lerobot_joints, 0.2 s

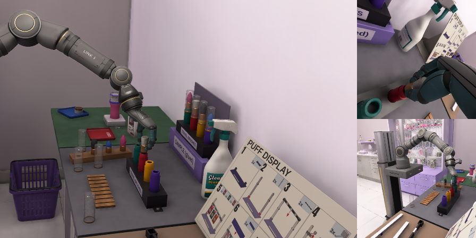R joints -17 54 -39 77 -1 34 57, 611 -154 119, -1 -2 -100, 52 -85 1, 13, tips 13 26 105, 17 51 105, 3 53 105. Torso joints 520. Base. Camera 254 -1316 623, 35 88 -32, 94 -34 9
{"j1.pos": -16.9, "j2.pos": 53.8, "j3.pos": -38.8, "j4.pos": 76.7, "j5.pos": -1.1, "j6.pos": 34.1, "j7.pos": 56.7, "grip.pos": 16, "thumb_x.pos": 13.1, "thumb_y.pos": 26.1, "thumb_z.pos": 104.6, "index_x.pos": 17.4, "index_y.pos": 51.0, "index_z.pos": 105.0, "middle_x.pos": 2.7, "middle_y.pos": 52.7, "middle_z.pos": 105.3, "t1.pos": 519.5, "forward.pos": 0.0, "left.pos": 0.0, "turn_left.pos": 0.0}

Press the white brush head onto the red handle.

{"j1.pos": -16.8, "j2.pos": 54.8, "j3.pos": -38.7, "j4.pos": 76.8, "j5.pos": -0.9, "j6.pos": 33.2, "j7.pos": 57.2, "grip.pos": 0, "thumb_x.pos": 14.1, "thumb_y.pos": 39.6, "thumb_z.pos": 100.5, "index_x.pos": 16.9, "index_y.pos": 43.9, "index_z.pos": 102.8, "middle_x.pos": 3.3, "middle_y.pos": 46.8, "middle_z.pos": 103.2, "t1.pos": 519.5, "forward.pos": 0.0, "left.pos": -0.1, "turn_left.pos": 0.0}
